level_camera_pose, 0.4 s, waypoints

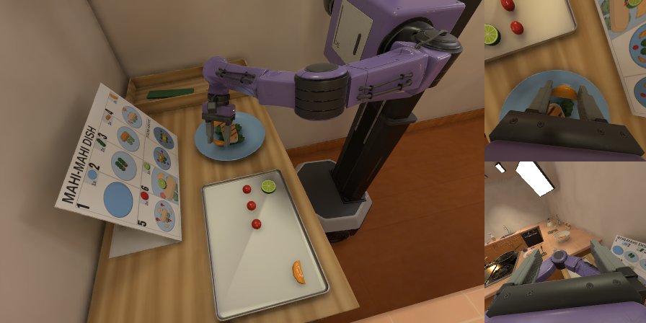R 74 39 633, -12 7 -99, -99 10 13, 94. L -114 522 533, -11 92 -38, -95 0 30, 49. Camera 593, -5 77 64, 100 7 0
R519510408488507401401510513094 L472630383489592462405500530049

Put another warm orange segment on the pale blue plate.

L472638383488592463405500532047
